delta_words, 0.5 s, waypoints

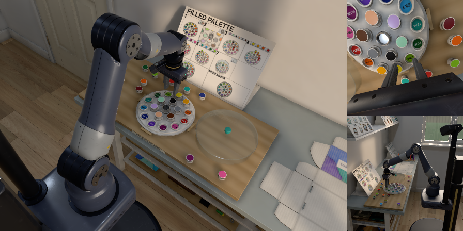R 35 783 808, -1 100 0, -77 -1 64, 38. Base. Camera 867, 4 76 65, 100 -6 0

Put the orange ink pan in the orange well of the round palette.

R left 117 down 9 away 81 cw 6 B500500500
